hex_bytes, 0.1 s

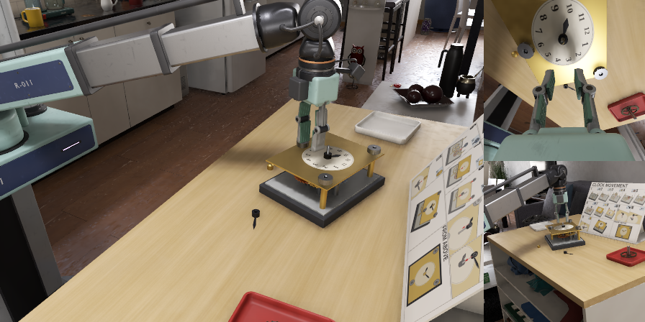R 128 352 699, 0 100 0, 49 0 -87, 32. Base. Camera 489, -1 50 87, 100 1 0

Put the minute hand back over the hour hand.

6F47BE851800802661AAD800800800
